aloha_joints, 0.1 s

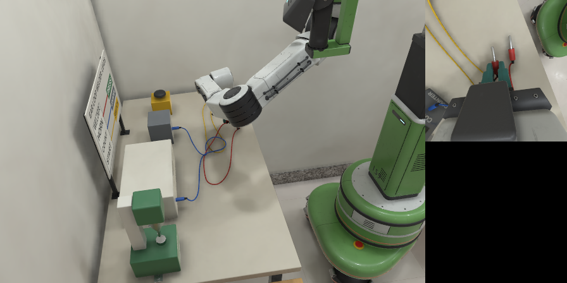R joints -36 75 114 113 -73 -64 31, 625 -179 52, -8 -20 -98, -93 37 0, 14. Torso joints 476. Base. Camera 776 954 910, -5 -76 -65, -99 13 -7
[-0.633, 1.311, 1.997, 1.972, -1.272, -1.109, 0.544, 0.14, 0.476, 0.000, 0.000, 0.000]

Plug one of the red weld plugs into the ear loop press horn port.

[-0.745, 1.342, 1.991, 2.016, -1.285, -1.112, 0.507, 0.00, 0.476, 0.000, 0.000, 0.000]
